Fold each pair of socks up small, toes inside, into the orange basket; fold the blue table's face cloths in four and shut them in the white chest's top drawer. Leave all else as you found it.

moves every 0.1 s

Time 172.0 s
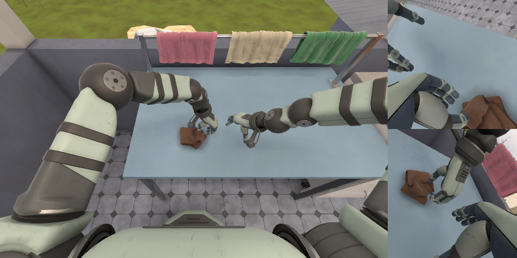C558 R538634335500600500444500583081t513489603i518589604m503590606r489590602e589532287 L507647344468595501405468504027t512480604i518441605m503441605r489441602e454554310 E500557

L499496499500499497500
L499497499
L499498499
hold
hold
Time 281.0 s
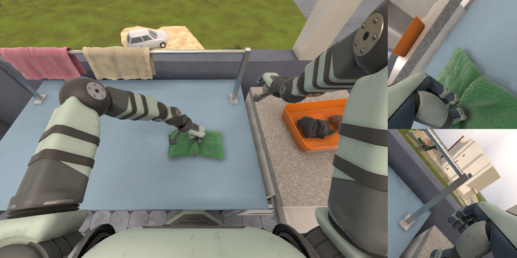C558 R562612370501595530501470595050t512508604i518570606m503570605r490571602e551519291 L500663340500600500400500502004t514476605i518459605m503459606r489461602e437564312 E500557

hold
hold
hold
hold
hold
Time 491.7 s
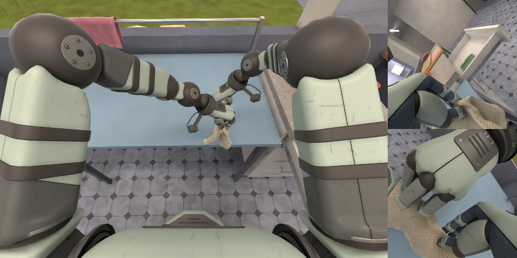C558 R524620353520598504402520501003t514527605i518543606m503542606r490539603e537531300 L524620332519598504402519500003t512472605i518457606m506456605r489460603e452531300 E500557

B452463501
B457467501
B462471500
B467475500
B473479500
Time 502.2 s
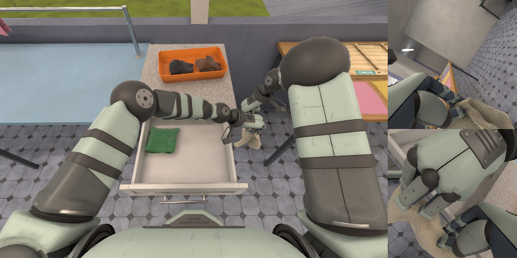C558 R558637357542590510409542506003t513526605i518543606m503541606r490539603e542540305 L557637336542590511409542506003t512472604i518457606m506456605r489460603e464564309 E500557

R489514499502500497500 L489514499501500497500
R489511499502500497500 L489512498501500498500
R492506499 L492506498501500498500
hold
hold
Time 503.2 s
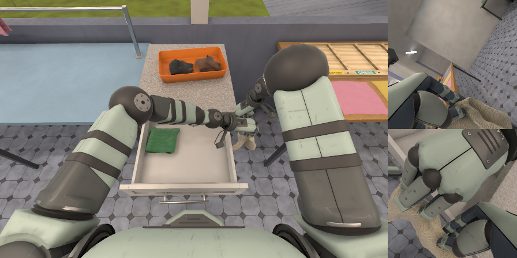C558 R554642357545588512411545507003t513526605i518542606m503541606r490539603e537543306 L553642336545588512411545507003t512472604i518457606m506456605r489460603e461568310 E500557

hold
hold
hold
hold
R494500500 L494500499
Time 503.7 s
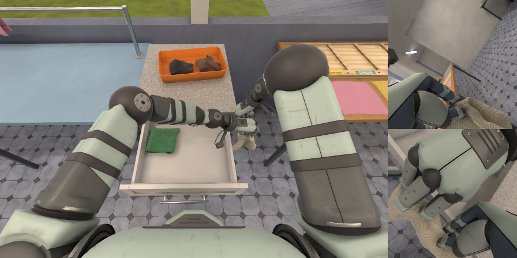C558 R554642357545588512411545507003t513526605i518542606m503541606r490539603e537543306 L553642336545588512411545507003t512472604i518457606m506456605r489460603e461568310 E500557

R489502500501500499500 L489502499
R486503500 L486503499501500499500
R485503500501501499500 L485504499
R485504500e498501500 L484505499501500499500
R484505499501500499500e501499500 L484506499501500499500
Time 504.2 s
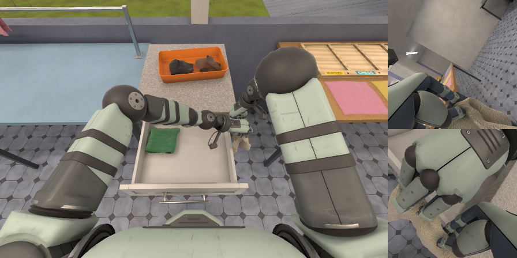C558 R547644357546588513411545508003t513526605i518542606m503541606r490539603e533544305 L547644337546588513411545508003t512471604i518457606m506456605r489460603e457568311 E500557

R484505500e501500500 L483506499501500499500
R482506500501500499500e500502501 L482507499501500499500
R482507500e499503501 L481508499501500499500
R481508500502500499500e499503501 L481508499501500499500
R481509500e498506502 L480509499501500499500
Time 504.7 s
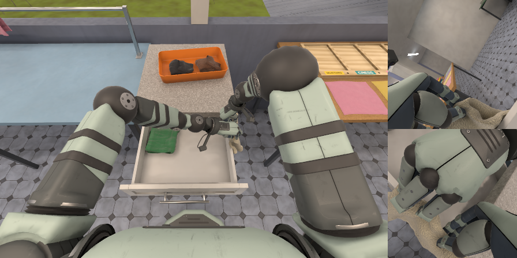C558 R538648358547587514412546509003t513526605i518542606m503541606r490539603e533543305 L538648337547587514412546509003t512471604i518457606m506456605r489461603e451570312 E500557

R481509500501500499500e498507502 L480509499501500499500
R481510500501500499500e499508503 L481510499
R482510500e501508503 L481511499501500499500
R482511499501500499500e500510503 L481511499
R482512499e500512504 L481512499501500500500
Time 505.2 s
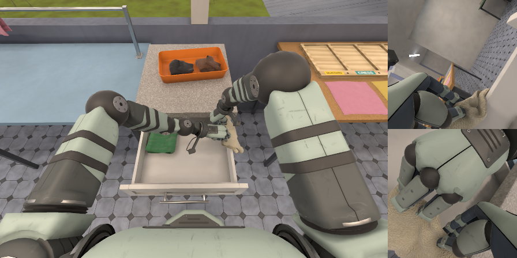C558 R528654358548586515412547509003t513526605i518542606m503541606r490539603e532546306 L528654337548586516412547510003t512471604i518457606m506456605r489461603e445574312 E500557

R482513499501500500500e499513504 L481513499
R483513500e497515504 L482513499
R483514499501500500500e496517504 L482514499501500500500
R483513500e497517504 L482514500
R483514499e496517503 L483513499
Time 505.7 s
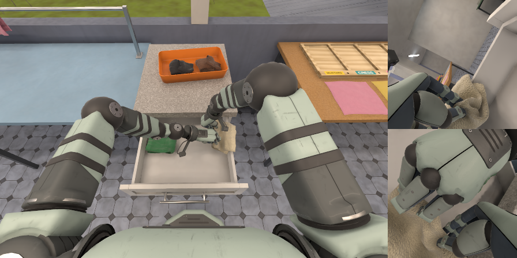C558 R519661358548586516412547510003t513526605i518542606m503541606r490539603e531553308 L519662338548586516412547510003t512471604i518457606m506456605r489461603e440579312 E500557

R484513499501500499500e495518503 L484513499501500499500
R485513499e497517502 L484513499501500498500
R485513499501501498500e496519502 L485513499500500498500
R486513499e496520502 L486512499500500498500
R487513499500500498500e494521501 L486512498500500498500
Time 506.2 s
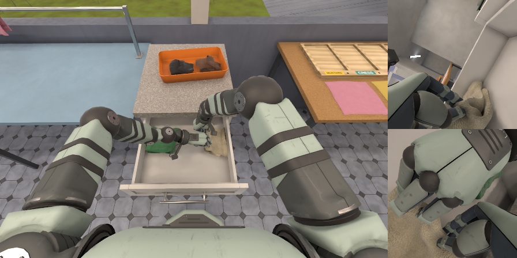C558 R510669358550585516413549511003t513526605i518542605m503541606r490539603e529561309 L511669338550585517414549511003t512471604i518456606m506456605r489461603e435587310 E500557

R488512499500500498500e494520500 L486512499500500498500
R488511499501500498500e495520500 L488511499
R490510499e493518499 L489510499500500499500
R491510499500500499500e491518498 L490510499
R492508499e492516498 L491509499
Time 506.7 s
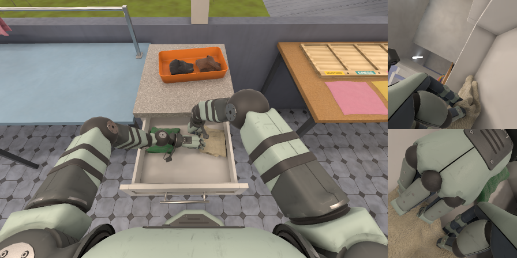C558 R504675359552584516415551511003t513526605i518542605m503541606r490539603e525570308 L504675338552584516415551511003t512471604i518456606m506456605r489461603e432594308 E500557

R493507499e494515498 L492507498
R496503499e498509499 L495504499
R499501499
L500501498500500500500
hold
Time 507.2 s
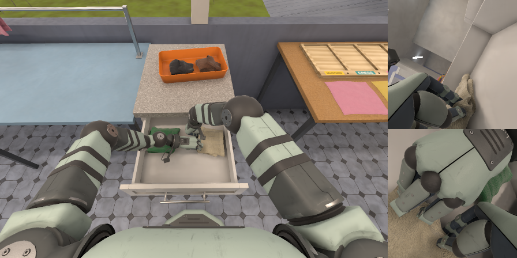C558 R502677359552584516415551511003t513526605i518542605m503541606r490539603e524573308 L502677338552584516415551511003t512471604i518456606m506456605r489461603e431596307 E500557

hold
R501497499 L500497498
R500494499 L498494498
R498491499 L497492499
R497490500e502498501 L496491499
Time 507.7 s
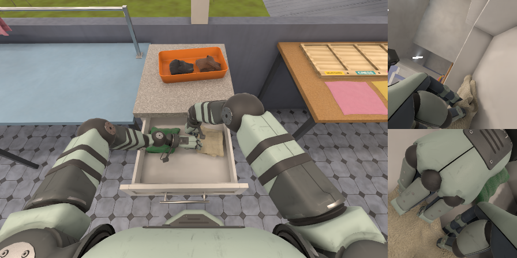C558 R501675359552584516415551511003t513526605i518542605m503541606r490539603e524571308 L501675338552584516415551511003t512471604i518456606m506456605r489461603e430594308 E500557

R497490500 L496490499
R498490499 L496489499
R497490499 L496489498
R497490499 L496489498
R497491499 L497491499
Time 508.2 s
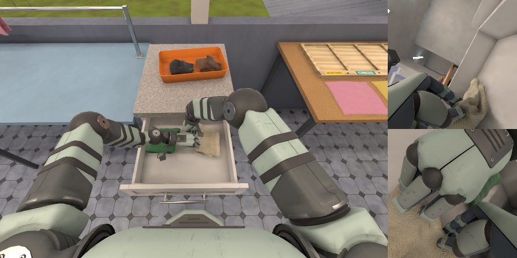C558 R499670359552584516415551511003t513526605i518542605m503541606r490539603e524568308 L498670338552584516415551511003t512471604i518457606m506456605r489461603e428588309 E500557

R498492500 L498493499
L499496498
hold
Ri496475486
hold
R501498499 L501497499
R502492499500500502500t505543476 L501491499500500502500
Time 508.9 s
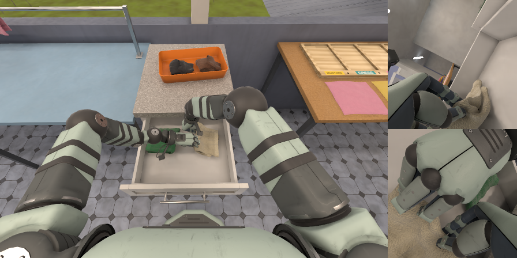C558 R498668359552584516415551511003t513526605i518541605m504541606r490539603e524566307 L498669338552584516415551511003t512471604i518457606m506456605r489461603e427586309 E500557

R502485499499499505500 L501485498499499505500
R503480499499499506500 L502480497498499506500
R503478497498499507500 L502478497498499507500
R502476497498499508500 L501476497498499508500
R501476496497498509500 L500476496497499509500
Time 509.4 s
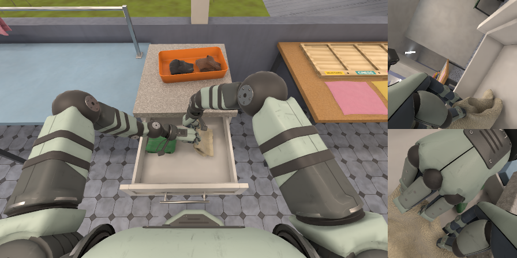C558 R498659358542589514409541509003t513526605i518542605m503541606r490539603e531557308 L498659337542589515409541508003t512472604i518457606m506456605r489461603e429570311 E500557

R501477496497498509500 L500477495497498509500
R500477495497499510500 L500478494497498510500
R499478493497499511500 L498478492497499511500
R497478490498499512500 L496478490497499511500e507463492
R494478486498499512500 L493479486498499512500e506464490
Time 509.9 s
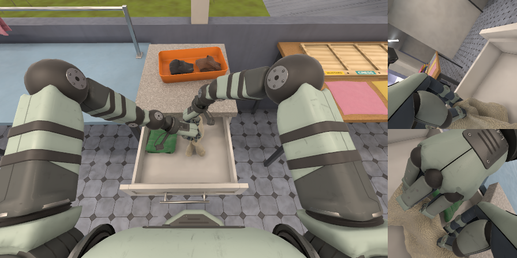C558 R497648354525596511403524504003t514527605i518543606m503542606r490539603e542548308 L496648334525596510403524504003t512472605i518457606m506456605r489462603e433550309 E500557

R490478482497499513500 L490479481498499513500e508462487
R487480478497499513500 L486481478498499513500e510463485
R485483477498499513500 L485484477497499512500
R484488477498499513500e521502500 L485488476497499512500
R484492478498499513500e520508502 L484492477498499513500
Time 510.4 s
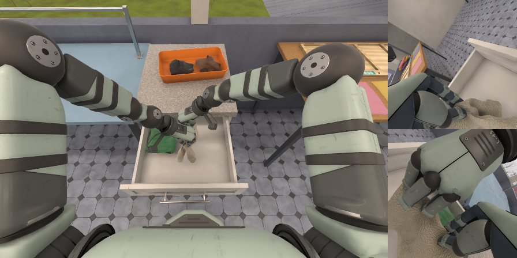C558 R489639344502600507400502502003t514528605i519544606m503543607r490539603e553544307 L489639323502600506400502502003t512472605i518458606m506457604r489462602e438531301 E500557

R485496479498499514500m502484491e517511503 L485496479498499514500
R486499481498499514500 L485499480498499513500
R486500482498500514500 L485500481498499513500
R485501482498500513500i495472484 L484501481498499513500
R484501483499500512500 L485502482499500512500
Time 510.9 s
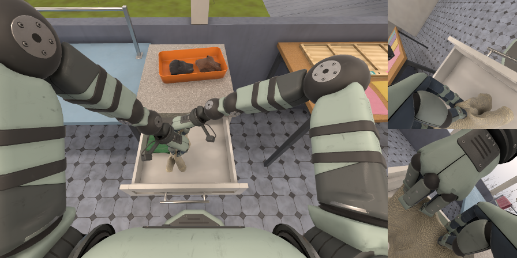C558 R480638334479598503402478501002t514529605i519545606m502543608r490539603e560550308 L479639313478598503402478501002t512473605i518458605m506457604r489463602e446522294 E500557

R485503484499500512500 L485503483499500511500
R485504484499500511500 L485504484499500511500
R486505486499500510500 L486504486499499510500
R487505487499500509500m503483490 L487505487499499509500
R489505489499500508500 L488505488499500508500i497523487
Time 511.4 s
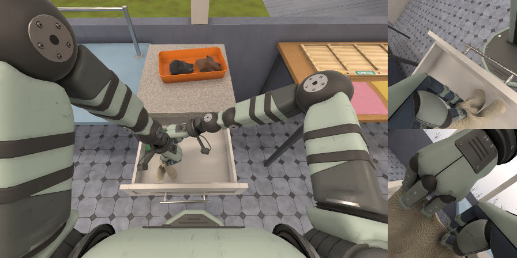C558 R472641326461592501408461501002t514530605i519545606m502544608r490539603e561559310 L471641306461592501408461501002t512473605i518458605m506458604r490463602e454520291 E500557

R493503493499500505500t504538477 L493503492
hold
hold
hold
hold
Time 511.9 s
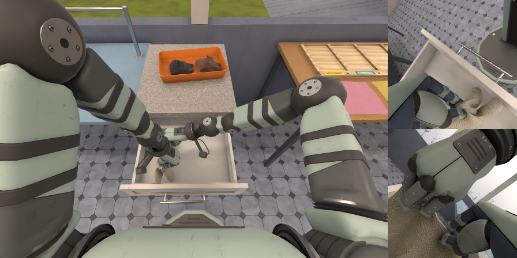C558 R470641325457590501410457501002t514530604i519545606m503544608r490539603e562562311 L469642304457590501410457502002t512473605i518459605m506458604r490463602e456520291 E500557

hold
hold
hold
hold
hold
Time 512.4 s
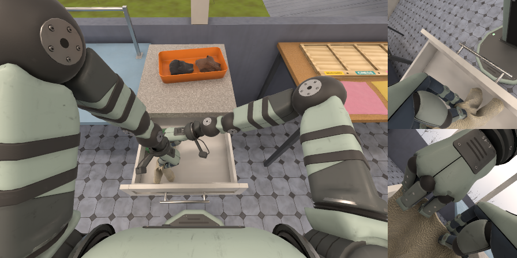C558 R470641325457590501410457501002t514530604i519545606m503544608r490539603e562562311 L469642304457590501410457502002t512473605i518459605m506458604r490464602e456520291 E500557

hold
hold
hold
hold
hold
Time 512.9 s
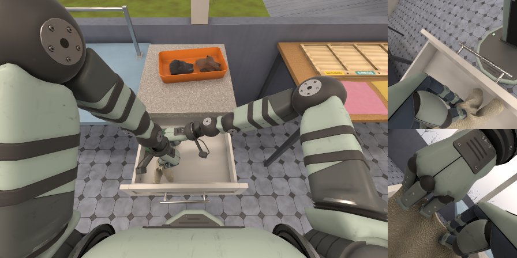C558 R470641325457590501410457501002t514530604i519545606m503544608r490539603e562562311 L469642304457590501410457502002t512473605i518459605m506458604r490464602e456520291 E500557

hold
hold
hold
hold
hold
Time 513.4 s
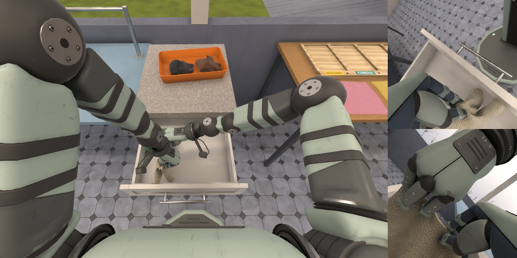C558 R470641325457590501410457501002t514530604i519545606m503544608r490539603e562562311 L469642304457590501410457502002t512473605i518459605m506458604r490464602e456520291 E500557

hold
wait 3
R497502501502500503500 L497502501502499502500
R493505503504500505500 L494505503503499505500
R493508504505500506500 L494508503504499506500
R495509504505499506500 L495509502505499506500e508507504
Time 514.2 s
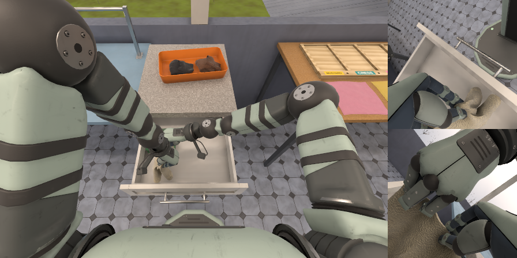C558 R468643326452588504412452499002t514530604i519545607m503544608r490539603e561567311 L467644305452588504412452499002t512473605i518459605m506458604r490464602e459521291 E500557

R498510502504499505500 L498510501504499505500e504509506
R500511501503500504500t504538478 L501511500502500504500e503511508
R503513500 L504513499501500502500e500514511
R506514499500500502500 L506514498e496515514
R508513499 L508513498500499501500e493516514
